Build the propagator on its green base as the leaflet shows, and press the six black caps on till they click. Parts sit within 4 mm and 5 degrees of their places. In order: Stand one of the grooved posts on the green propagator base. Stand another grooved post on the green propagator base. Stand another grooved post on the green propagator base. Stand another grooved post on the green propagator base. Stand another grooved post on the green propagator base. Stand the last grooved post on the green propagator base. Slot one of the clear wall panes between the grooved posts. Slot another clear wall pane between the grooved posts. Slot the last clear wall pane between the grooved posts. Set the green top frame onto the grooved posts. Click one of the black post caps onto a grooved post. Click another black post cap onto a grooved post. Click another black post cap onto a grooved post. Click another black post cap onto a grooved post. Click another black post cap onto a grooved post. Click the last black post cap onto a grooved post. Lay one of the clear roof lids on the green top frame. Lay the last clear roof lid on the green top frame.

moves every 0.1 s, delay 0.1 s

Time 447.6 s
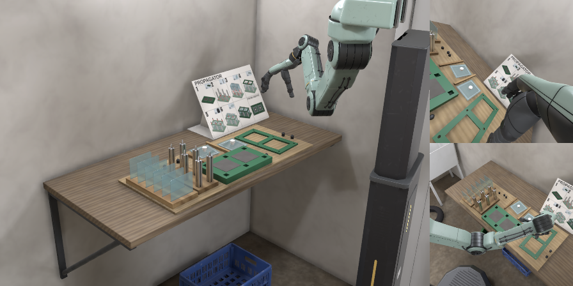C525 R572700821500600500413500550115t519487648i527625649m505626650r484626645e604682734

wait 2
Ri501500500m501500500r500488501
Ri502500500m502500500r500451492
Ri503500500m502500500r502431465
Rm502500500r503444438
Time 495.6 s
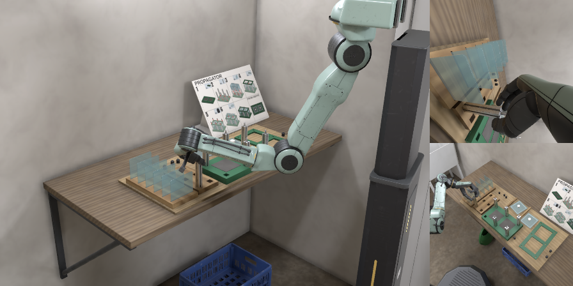C525 R484732707550570550429500571028t519532649i530580650m508579650r487549580e564703660

hold
R500501500
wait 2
R500500500t500503500i500499500m500498500
R499501500499500500500t500506500i500496500m500495500
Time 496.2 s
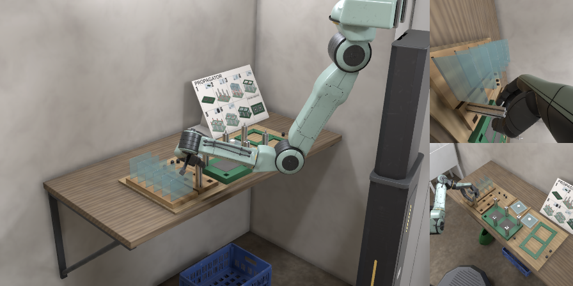C525 R484733707550571550429500571028t519532649i530580650m508579650r487549580e564704660

Rm500495500
Rt500505500i500496500m500495500
Rt500505500i500496500m500495500
Rt500500499i500496500m500499500
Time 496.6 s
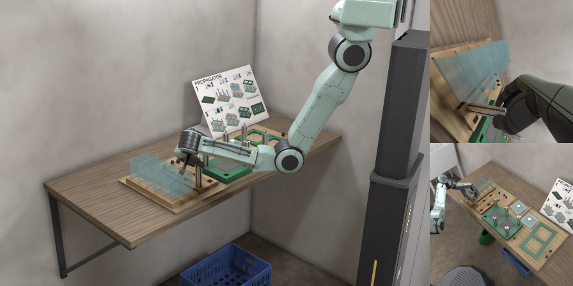C525 R484734707550571550429500571018t520538649i530576650m508574650r487549580e564703660

Rt500502499i501500500m500498499
Rt500509498i500498499m500496498r500500499
Rt501515496i499496498m500494497r500500496
Rt501518495i499493498m500492497
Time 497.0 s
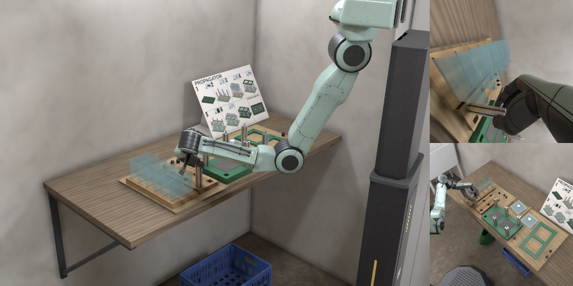C525 R484734707550571550429500571016t520539649i531574650m508573650r487549579e564703660

Ri499493498r500500496
R500495500t501516495r500500497
R500489500m499491496r500500497
R501481500r500501497
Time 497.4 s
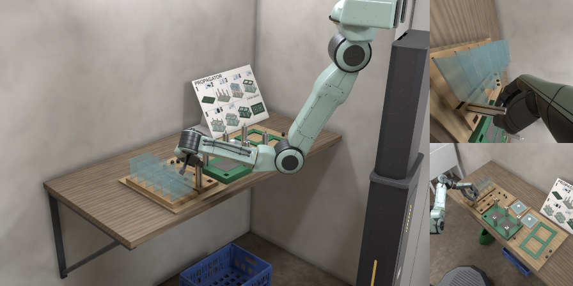C525 R484732707550571550429500571015t520540649i531574650m509573650r487549574e564703660

R503475502
R513474510r500501497
R524477518
R532485525r500501497
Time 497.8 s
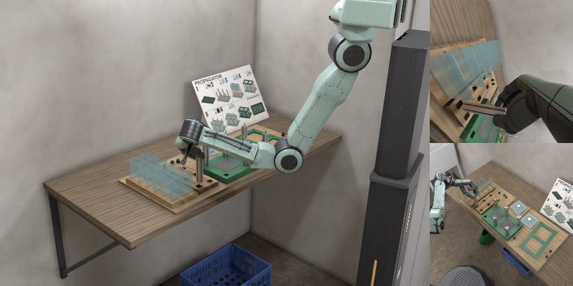C525 R488722709550571550429500571015t520540649i531574650m508573650r487550570e566704661

R536491528
R534494526501500499500
R530496523
R526500519
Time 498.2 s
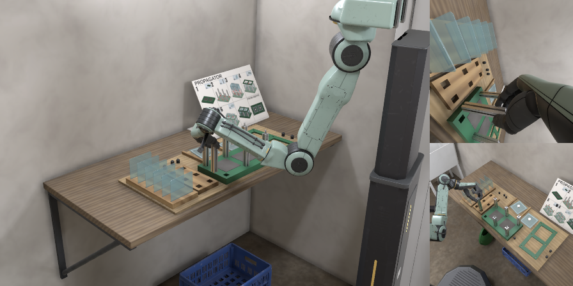C525 R503718721549571550429500570015t520540649i531574650m508573650r486551568e577708664

R521505516
R514510511
R508513506
R503510502
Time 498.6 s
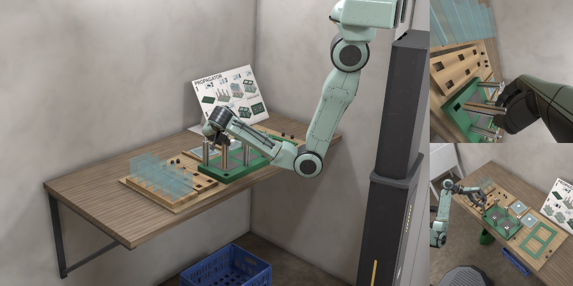C525 R511721727550571550429500571015t520540649i531574650m508573650r486551568e584710665

R500506500
R500504499
R500502500
R500501500
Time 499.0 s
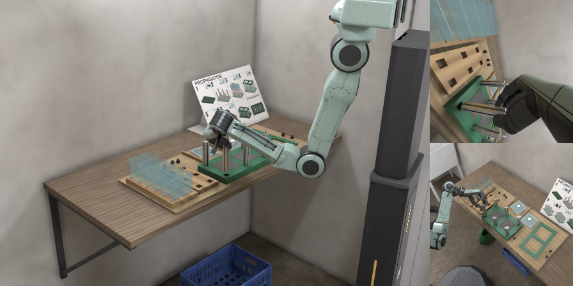C525 R511723727550571550429500571015t520540649i531574650m508573650r486551568e585710665

hold
hold
hold
R500502498500497500500
R501505497500495500500
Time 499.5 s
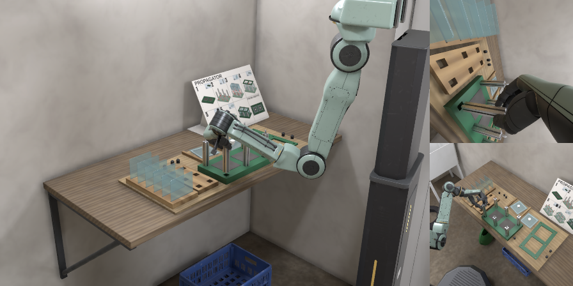C525 R511724727550571550429500570015t520540649i531574650m508573650r486551568e586711664

R501507498
R501507500500499500500
R500506500
R500505500
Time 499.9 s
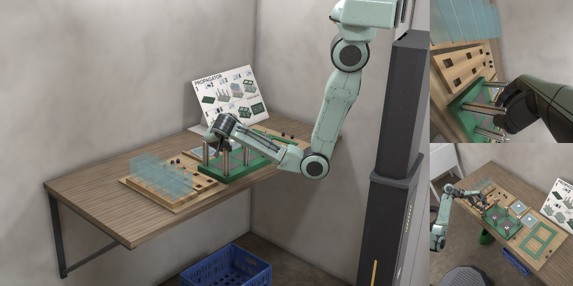C525 R512727727548571552426500567015t520540649i531574650m508573650r486551568e589711664

hold
hold
hold
R500503500
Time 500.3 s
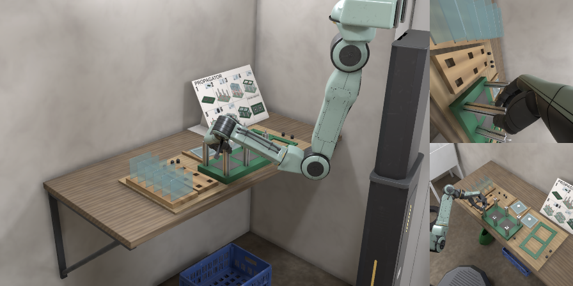C525 R512728727548571552426500567015t520540649i531574650m508573650r486551568e589711664

R500507501
R500509501499500501500
R501509501t501511497i499494499m500494498r500501500
R501506500t500504499i500498499m500498499r500501500
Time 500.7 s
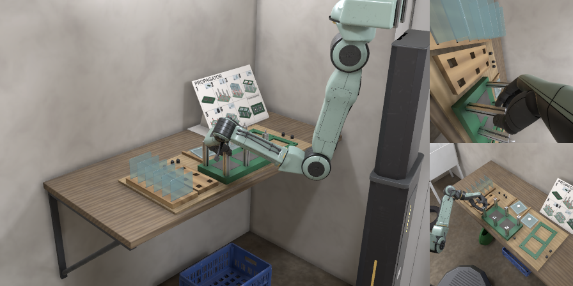C525 R512731727547571552426500567015t520540649i531574650m508573650r486551568e590711664

R500503500t500499500i500501500m500501500r500499500
Rr500499500
Ri500501500m500501500
Rt500499500i500501500m500501500
Rt500497500i500503500m500503500
Rt500494500i500505500m500505500r500499503
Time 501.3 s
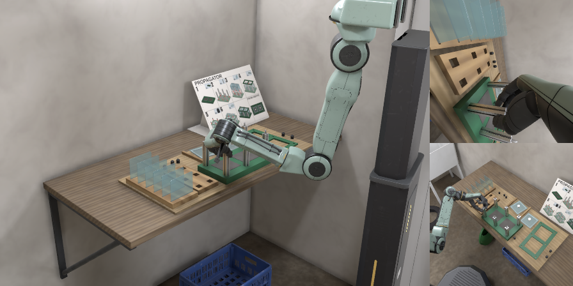C525 R512732727547571552426500567019t520537649i531576650m508576650r486551568e590711664

Ri500504500r500499506
Rt500498500i500501500r500499506
Rr500499507
R500495500r500499506
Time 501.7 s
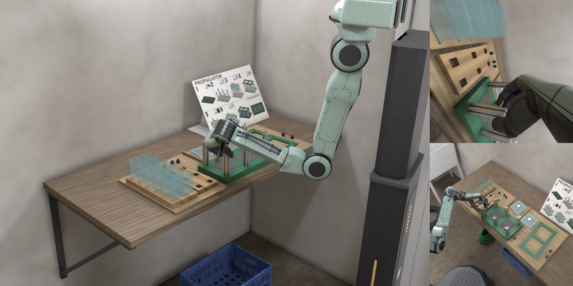C525 R512732727547572552426500567029t519532649i531580650m508580650r487549574e590711664

R500488500
R500478500r500500502
R497472500498500501500t500502500i500499500m500497500
R483474501495500504500t500506500i500495500m500494500
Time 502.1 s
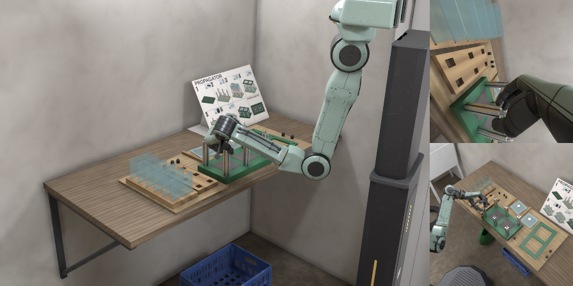C525 R511725727547572552426500567028t520533649i531580650m508580650r487548579e587711664

R468480503493501507500m500494500
R456490504492501508500i500495500
R450500504491501508500t500504499i500498500m500497499
R450503504491501508500t500501500m500499500
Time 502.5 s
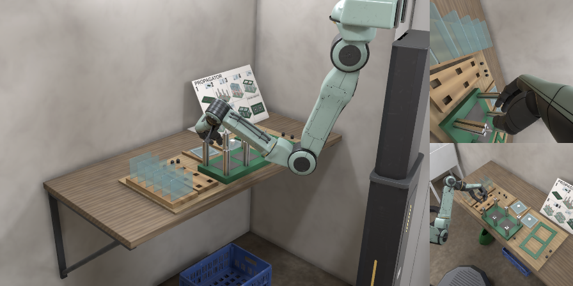C525 R496719728539581543426500568016t520538649i531574650m508574650r487549580e571706669

R450503504491501509500i500499500
R450504503491500510500
R449504503491500510500
R449504503491500510500
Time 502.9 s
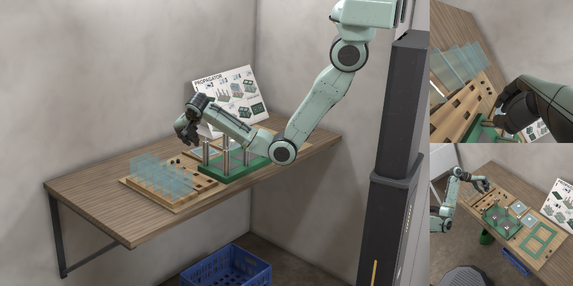C525 R473721729530591530427501569015t520539649i531573650m508573650r487549580e556698674

R449504504491500510500
R450505504491501510500
R450504504491501510500
R450505503491500511500
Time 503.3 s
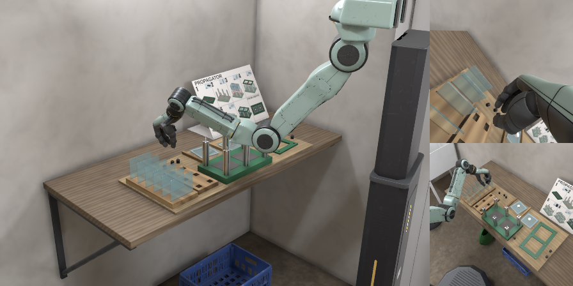C525 R450723730518597517428501570014t520539649i531573650m508573650r487549580e542688680

R451506503492500511500
R458511503492501509500
R465517503493501509500
R479525502495500507500
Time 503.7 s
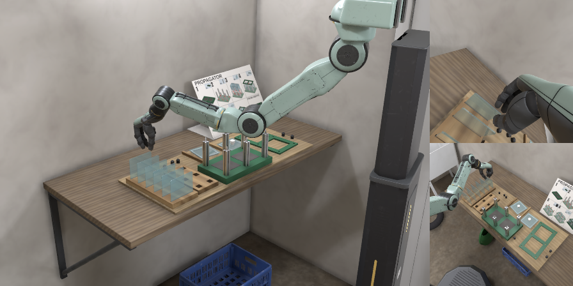C525 R430727731506600504429501571014t520539649i531573650m508573650r487549580e532676685

R492529501497500505500
R499528500
R501524499
R501517499
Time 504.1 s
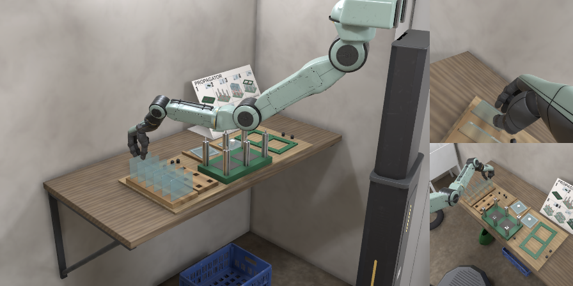C525 R426738731501600500429501571014t520539649i531573650m508573650r487549580e531675686

R500511500
R500506500
hold
hold
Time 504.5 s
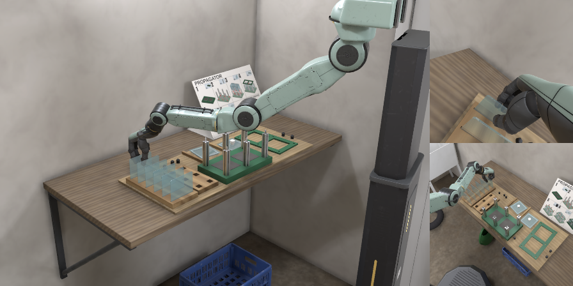C525 R425742731500600500429500571014t520539649i531573650m508573650r487549580e531675686

hold
R500501501t500504500i500497500m500496500
R500502501t500505500i500495500m500494500
Rt500505500i500495500m500494500
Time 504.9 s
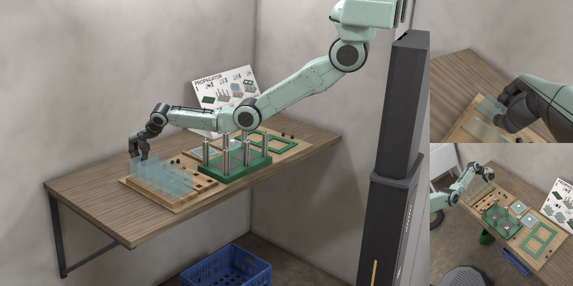C525 R426743731500600500429500571008t520542649i531570650m508569650r487549580e531674686

Rt500505500i500495500m500494499
Rt500505500i500495500m500494499
Rt500503500i500495500m500499500
Rt500506498i499498499m499497499r500500499
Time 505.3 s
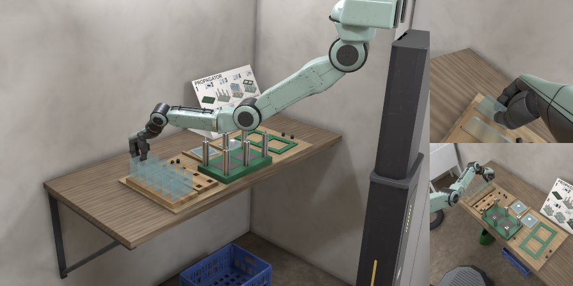C525 R426743731500600500429500571000t520545649i531565650m509565650r487549580e531674686

Rt501512496i498497498m499495497r500500496
R501500500t502516494i498494497m499492496
R501494500t502514494r500500496
R500486500t501515495i499492497m499491496r500500497
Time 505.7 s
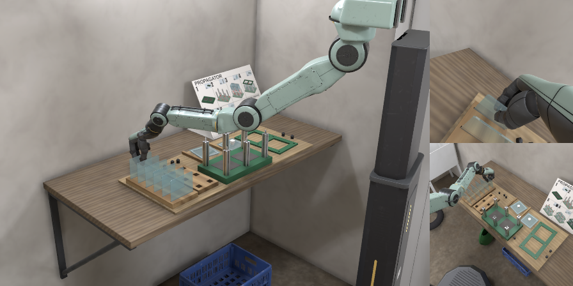C525 R426742731500600500429500571000t520548648i530565650m508565650r487549575e532675686

R501477501r500500497
R504471503r500501497
R515470512
R528473522m500492496r500501497
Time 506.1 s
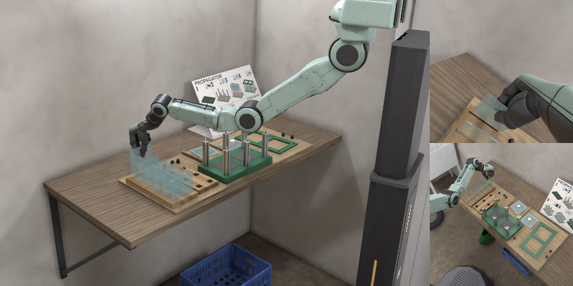C525 R428730733500600500429499571000t519547649i531564650m507564650r487549571e535678686

R536479529500500500500
R541484532r500501497
R543486532500500500500
R543486532
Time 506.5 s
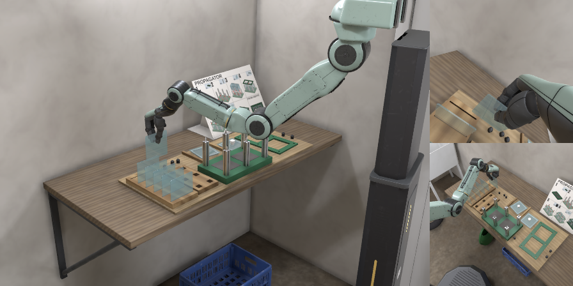C525 R446722747498600501429498571000t519547649i531564650m508564650r487551568e546687691

R543486530
R544486529501500500500
R545486528
R547486527
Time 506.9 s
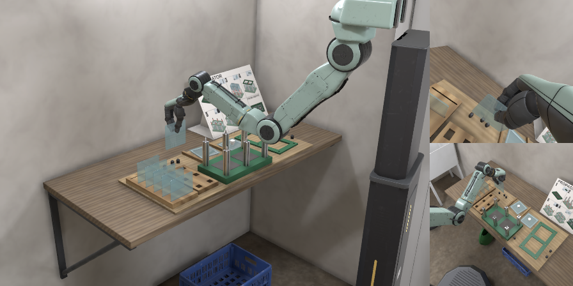C525 R465716759497600502429497571000t519547649i531564650m508564650r487551568e557693695

R547486524
R547486522
R548485521500500500500
R550486520
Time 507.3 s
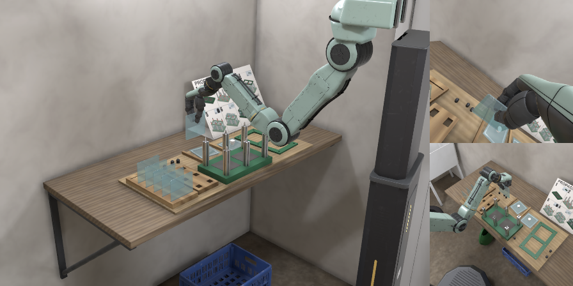C525 R486709769497600502429496570000t519547649i531564650m508564650r487551568e566696699

R550486518
R549486517500500499500
R547487515
R544489514500500500500
